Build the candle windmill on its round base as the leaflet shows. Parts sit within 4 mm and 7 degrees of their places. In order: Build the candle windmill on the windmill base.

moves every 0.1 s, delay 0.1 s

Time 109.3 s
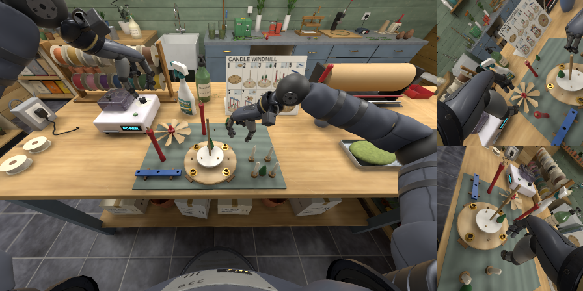C549 R523593339499600500415499553038t515520625i524574626m507573625r490540566l479539559e615561295 L445554351500600500454500411037t515480625i524427625m506427625r490460566l479461560e381546283 E497549

R539517472500515500500
R535520474499514500500
R529523478499512499500
R519522486500509499500
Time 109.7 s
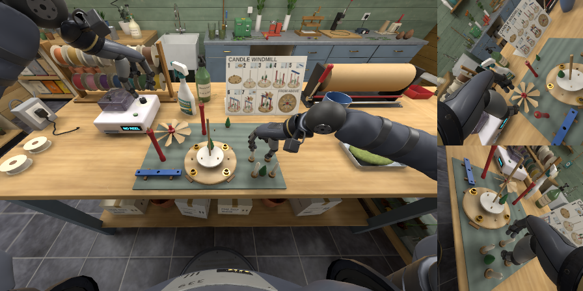C549 R540601327499600500429499570038t515520625i524574626m507573625r490540566l479539559e629562276 L445554351500600500454500411037t515480625i524427625m506427625r490460566l479461560e381546283 E497549

R509517493500505500500
R503511498
R501505500500501499500
hold
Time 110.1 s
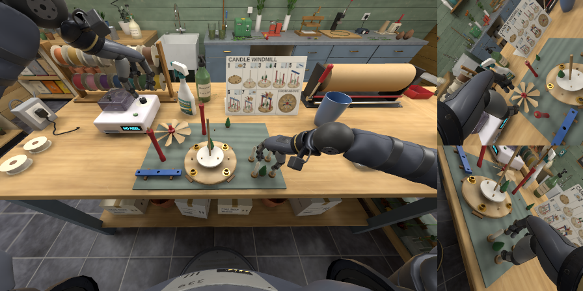C549 R545608323499600500436499577038t515520625i524574626m507573625r490540566l479539559e633562268 L445554351500600500454500411037t515480625i524427625m506427625r490460566l479461560e381546283 E497549

R500500500500500500500
hold
hold
R499509500t500506500i500493500m500495500
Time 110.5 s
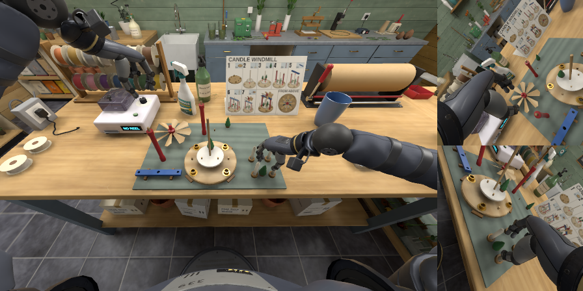C549 R545609323500600501436499577038t515520625i524574626m507573625r490540566l479539559e633562268 L445554351500600500454500411037t515480625i524427625m506427625r490460566l479461560e381546283 E497549

R499519501
R499524501499500500500t500506500i500492500m500495500
R499523500t500505500i500492500m500495500
R500518500t500505500i500493500m500495500
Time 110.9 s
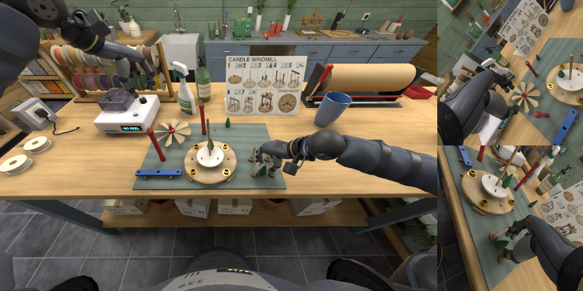C549 R545616324500600500436500577027t515526625i524567626m507568625r490540566l479539559e633565268 L445554351500600500454500411037t515480625i524427625m506427625r490460566l479461560e381546283 E497549

R500511499t500505500i500492499m500495500
R500505499t500505500i500496499m500495500
Rt500502499m500499500
Rt501507498i499496499m500498499r500500499l500500499
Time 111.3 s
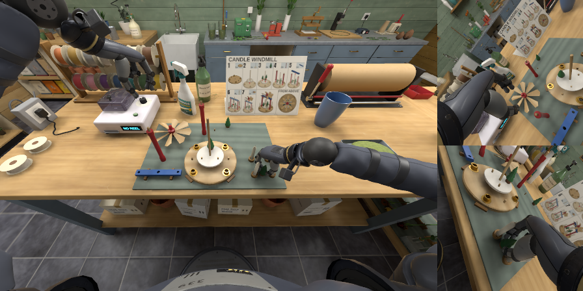C549 R545621323500600500436500577018t514528625i524560626m507563626r490540566l479539559e632567269 L445554351500600500454500411037t515480625i524427625m506427625r490460566l479461560e381546283 E497549

Rr500500497l500500498
R501496500l500500497
R500492500r500500497
R500489500
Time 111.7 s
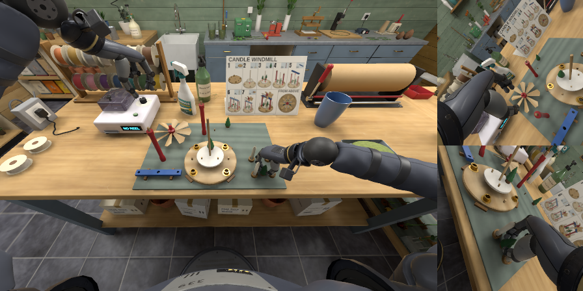C549 R545620323500600500436500577018t515529625i524560626m507563626r490540563l479539557e632566268 L445555351500600500454500411037t515480625i524427625m506427625r490460566l479461560e381546283 E497549

R500489500r500501498l500501499
R500493500
R500497500
hold
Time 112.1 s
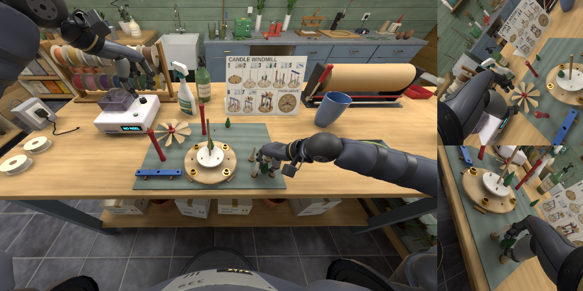C549 R545616323500600500436500577018t515529625i524560626m507563626r490541561l478540556e633565268 L445554351500600500454500411037t515480625i524427625m506427625r490460566l479461560e381546283 E497549

R500499501
hold
hold
R500488499500501500500
R500474500500504500500
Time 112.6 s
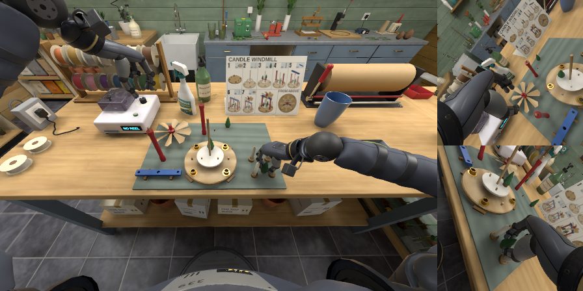C549 R545616324500600500436500577018t515529625i524560626m507563626r490541561l478540555e633565268 L445554351500600500454500411037t515480625i524427625m506427625r490460566l479461560e381546283 E497549

R500461501500507500500e500487505
R499454502500510501500e497485509
R496460503500514501500e495489514
R491471505500517501500
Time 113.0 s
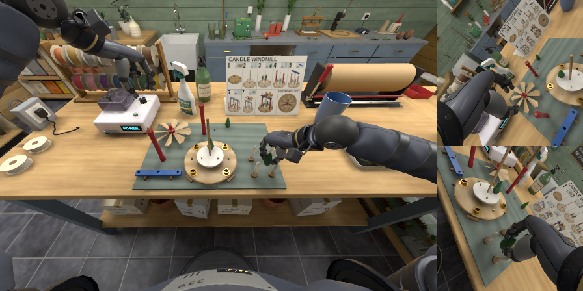C549 R545600324499600500444499583018t515529625i524560626m507563626r490541561l478540555e632560270 L445554351500600500454500411037t515480625i524427625m506427625r490460566l479461560e381546283 E497549

R481483507500518500500
R470493508500518500500
R458500508500517501500
R450505508501517501500
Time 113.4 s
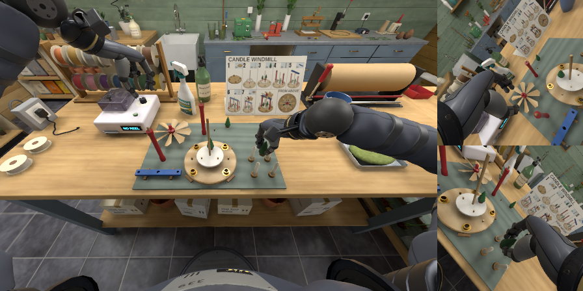C549 R537592327498600500468499595018t515529625i524560626m507563626r490541561l478540555e623559286 L445554351500600500454500411037t515480625i524427625m506427625r490460566l479461560e381546283 E497549

R448509509501517500500e438505553
R449513509501517500500e436505544
R453516509501518501500e438505534
R458518508501518501500e443499525
